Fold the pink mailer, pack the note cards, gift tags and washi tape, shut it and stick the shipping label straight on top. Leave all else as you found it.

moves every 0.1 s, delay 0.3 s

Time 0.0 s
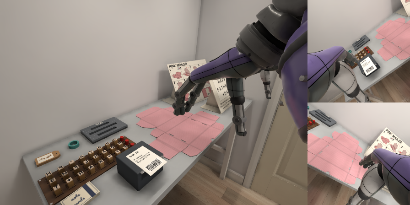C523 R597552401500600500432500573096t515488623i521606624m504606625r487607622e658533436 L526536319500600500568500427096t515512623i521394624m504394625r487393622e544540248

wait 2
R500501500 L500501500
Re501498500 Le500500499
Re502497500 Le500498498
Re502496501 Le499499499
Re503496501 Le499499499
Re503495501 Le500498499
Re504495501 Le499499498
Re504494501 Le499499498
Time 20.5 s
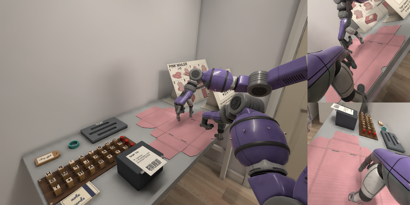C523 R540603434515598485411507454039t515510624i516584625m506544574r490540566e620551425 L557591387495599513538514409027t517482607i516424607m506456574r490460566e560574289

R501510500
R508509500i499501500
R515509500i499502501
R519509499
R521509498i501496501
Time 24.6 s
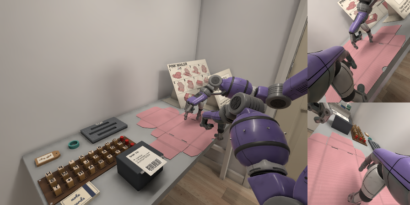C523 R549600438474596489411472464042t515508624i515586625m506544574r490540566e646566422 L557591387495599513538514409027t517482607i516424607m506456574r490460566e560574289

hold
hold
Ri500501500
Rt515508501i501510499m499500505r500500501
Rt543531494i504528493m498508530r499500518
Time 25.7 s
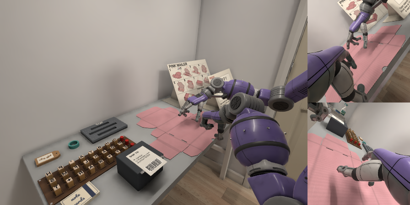C523 R548600438471595489412469464037t576570597i523632608m503613626r486584621e647567421 L557591387495599513538514409027t517482607i516424607m506456574r490460566e560574289

Rt494493511i502491509m500451520r501477513
Rt487486516i502479516m501403499r504426509
Rt478481516i502474517m501403459r507403471
Rt479485509m500441442r506428445
Rt484492503r503471449
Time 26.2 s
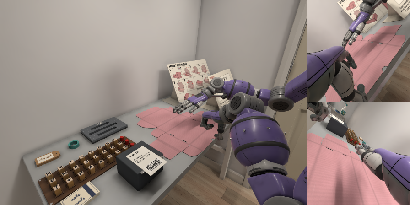C523 R548600438471595489412469464015t557598582i528635605m504620623r483625612e647567421 L557591387495599513538514409027t517482607i516424607m506456574r490460566e560574289

Rt494496500i500495502
Rt498497501m500500493r500500494
R500502500m500501495r500501495
R501511500t500498501
R501520500
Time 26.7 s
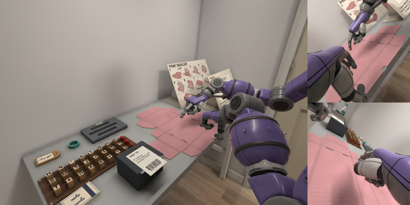C523 R548600438471595489412469464000t533580594i529610621m505539568r490536563e647567421 L557591387495599513538514409027t517482607i516424607m506456574r490460566e560574289

R500524500
R500523500
R500518500
R500511499
R500508500
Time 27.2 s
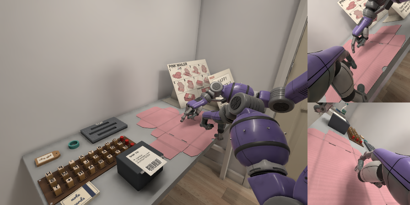C523 R548608438471595489412469464000t533578595i529610621m505540564r490537559e646568419 L557591387495599513538514409027t517482607i516424607m506456574r490460566e560574289

R501508500
R506505500i500499501
R511503499500500499500
R513502499i500498501
R514502500i500495502
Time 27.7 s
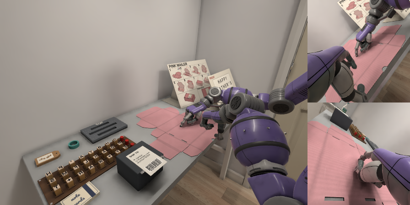C523 R549614438470595488412468464000t533578595i529612620m505540564r490537559e646569418 L557591387494599513538514409027t517482607i516424607m506456574r490460566e560574289

R514502500
R513502500i500494503
R508502500i500493503
R504502500i500492503
Ri500490504
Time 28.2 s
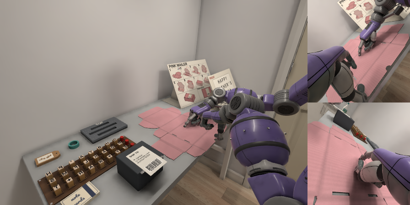C523 R555614438471595488412468465000t533578595i529615619m505540564r490537559e652570417 L557591387495599513538514409027t517482607i516424607m506456574r490460566e560574289

hold
R502502500i500490504 L501501501
R507503500i500489503 L503505502
R511503500 L506509504
R509503501i500491503 L508511505
R504501501i500490503 L508512505
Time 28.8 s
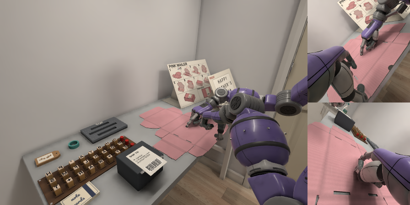C523 R557613438470595488412468465000t533578595i529612621m505540564r490537559e654570417 L557592387495599513538514409027t517482607i516424607m506456574r490460566e561574289

R502492500501499498500 L507511505500499500500
R501483499501498497500i500490503 L508512505
R499482498503493495500i500496501 L509511505
R497486497504489492500i500506499 L508511505
R496488496504487491500i500508498 L507512505
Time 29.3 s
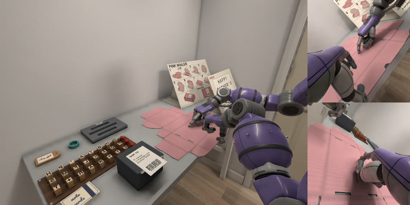C523 R559610437472595488412470463000t533578595i529602623m505540564r490537559e656570418 L562599390495599512539514409027t517482607i516424607m506456574r490460566e566576290

R497489496504487491500 L507511504
R497489496505487490500 L505506502
R497489496505487490500
R497488495504486490500
R497490495504487491500
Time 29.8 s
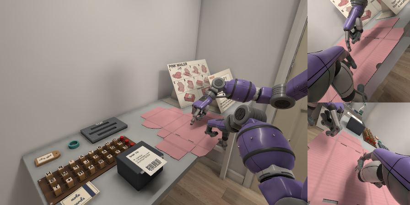C523 R559604436488599491418485444000t533578595i529609622m505540564r490537559e647563426 L566604392495599513539514409027t517482607i516424607m506456574r490460566e569578291

R498494497
R500498499500498498500
hold
R500500500500500500500
L500500501500499500500
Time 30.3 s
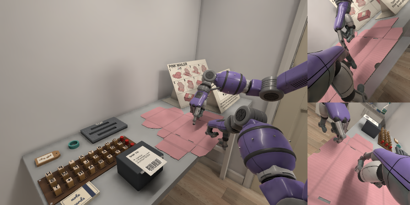C523 R558599434504600496430500429000t533578595i529609622m505540564r490537559e638557429 L566604392495599513539514409027t517482607i516424607m506456574r490460566e569578291

Rt500493508i498500500
Rt497473523i493499501m501501503r500501501 L500500500500500500500
Rt490439531i490497502m501501505r500501504
Rt485424522i491496502m501502508r500502506
Rt485437507i493497501r500502506
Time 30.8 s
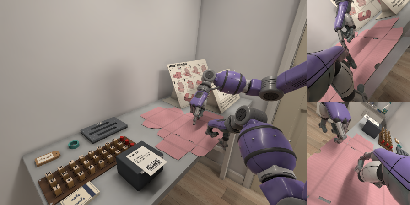C523 R558599434504600496430500429000t533571603i526609622m505540565r490538559e638557429 L566604392494599513539514409027t517482607i516424607m506456574r490460566e570578291

Rt490462496m500502505
Rm500502503
hold
hold
Rt500499500
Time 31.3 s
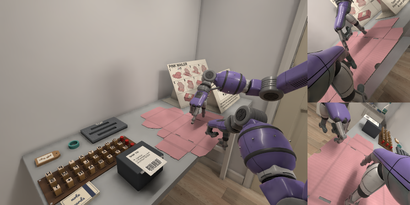C523 R558599434504600496430500429068t516492624i516606624m506543573r490540566e638557429 L566604392494599513539514409027t517482607i516424607m506456574r490460566e570578291

hold
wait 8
R501503501t500505501i499495501
R502505501t500510502i499489502
R503506501
R502506501t500507501i500494501
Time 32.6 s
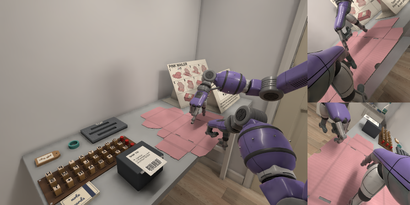C523 R558600434504600496430500429071t515488623i515605624m506544574r490540566e638557429 L566604392494599513539514409027t517482607i516424607m506456574r490460566e570578291

R502507500t500505501i500495501m500500499
R502507500t500518501i501482501m500500497r500500498
R503506501500499500500t500500499i501500500m500499500r501500500
R502506501t501511500i501489500m500500499r500500499
R501509500t500492499i500510499m500500502r500500501
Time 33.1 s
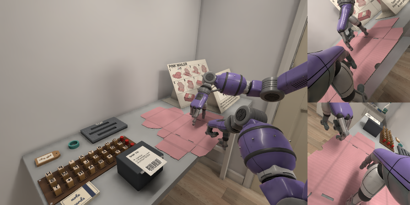C523 R559603434504600496430500429054t515499625i515593626m506544574r490540566e639558429 L566604392494599513539514409027t517482607i516424607m506456574r490460566e570578291

R501511500
R500512500
R500513499i499506499
R501514499501500499500t500498500i499506499
Rt499499500i499506499 L499501501
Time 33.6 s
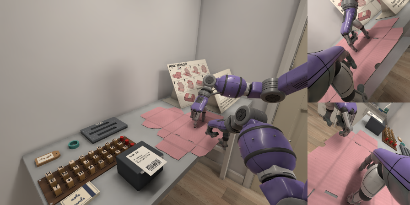C523 R560606435503600496431499428050t515502625i516589626m506544574r490540566e639559428 L566604392494599513539514409027t517482607i516424607m506456574r490460566e570578291

Ri499507499
hold
Ri498508498 L499500501501499500500
Ri498509498 L497503501506492503500
Rt498499499 L495506501511484507500
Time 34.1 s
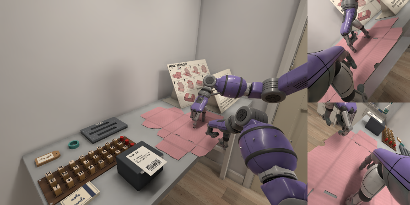C523 R560607435503600496431499428052t516500625i516591626m506544574r490540566e639559428 L566604392494599513539514409027t517482607i516424607m506456574r490460566e570578291

L495509501512483508500
L496513502510486507500
Ri500501500 L496521503505492504500e518501497
Ri500500501 L496526503
Ri500499501 L494518505
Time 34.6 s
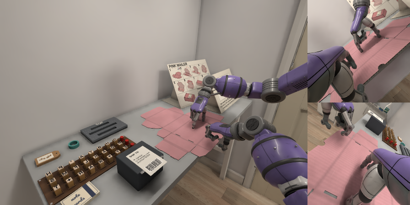C523 R560607434503600498430501428057t515499624i514598624m506544574r490540566e639559428 L564608393481595526556532424027t517482607i516424607m506456574r490460566e585580286

Ri501498501 L492508508
Ri501497500 L490506509
Rt498500501 L490503508499500499500i499496504
Ri501496501 L493495505i499495505
Ri501496501 L495485503
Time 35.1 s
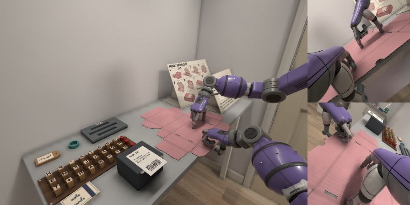C523 R560607434503600497430500428057t515499624i514598625m506544574r490540566e639559428 L561614396479594528557535426026t517482607i517427604m506456574r490460566e585580288

Ri501496501 L494479505497499498500
Ri501495501 L492478507494498495500t498500499i500501499
Rt499508501i501489502m500500498r500500499 L488478510492498493500
Rt499515501i501483502m500500497r500500497 L485480513491497493500e481501533
Rt500520501i502478502m500500497 L483484515491497492500t499498498e474498536
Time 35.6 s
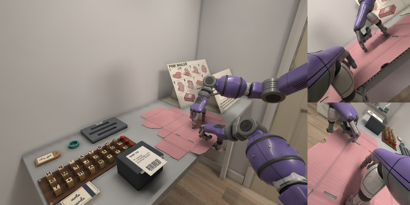C523 R559607434503600497430500428057t516498625i514597625m506544574r490540566e639559428 L558607397482596523560529426030t517484608i516422609m506456574r490460566e582581294

Rt500525500i502473501m500500497r500500497 L482489516492497492500e470494534
Rt500525500i502473500m500500497r500500497 L480493517494497494500t500497498e469491529
Ri502477500m500500497 L479497517496497496500e472490522
Rt500513500i502487500m500500497r500500497 L480502516e481492516
R503515500t500507500i501495500m500500497r500501497 L481505516e488494513
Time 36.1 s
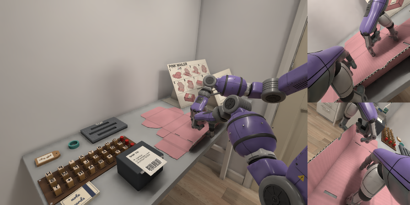C523 R559606435502600497430499428041t515508625i514585626m506544570r490540561e639559428 L549600405493599508567510426028t516483606i516423608m506456574r490460566e569579310

Rt500502500i501499500m500500497 L483509515e492495511
Rt500499500i501502500m500500497r500501498 L484511514e489495508
Rt500497500i501504500m500501498r500501499 L489509509e491496504
Rt499496500i501505500m500501500r500501500
Rt499495500i501506500m500500502r500500502
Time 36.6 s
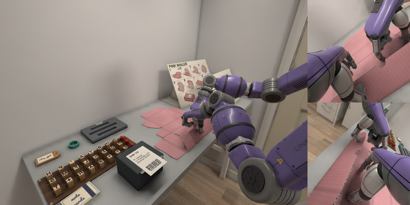C523 R559606435502600497430500428040t516508625i514584626m506544565r490541558e639559428 L542603411494600507568509427027t516482606i516423608m506456574r490460566e562575317

Rt499494500i501507500m500499504r500499503
Rt499493499i501508499m500499504r500499504 L497503501
Rm500500504 L502497497500501500500
Rr500500503 L509492491500503500500t500499500
Ri501508500m500500502 L515492486t499500500
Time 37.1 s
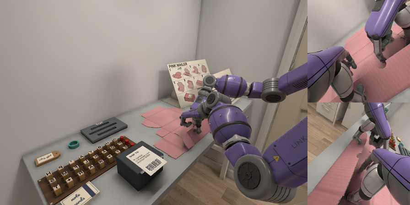C523 R559606435502600497430500429041t515508625i514585626m506544568r490541560e639559428 L542603412495600507568508427028t516482606i516423608m506456574r490460566e561575317

Rt499493500m500500502 L518496484t499501500
Rr500499501 L519503483
L516507482t500501500
Rm500500501r500500501 L500508478500504501500
Rr500500501 L484507474500508501500e482491463
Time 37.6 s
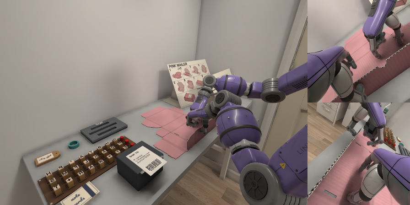C523 R559606435503600497430500428044t515507625i515589626m506544572r490541563e639559428 L550600404495600507566509425027t515482606i516423608m506456574r490460566e564577310

L476507471500510500500
L475507472500509500500
L478514481501507500500
L482518493501506500500
L485511504500510500500
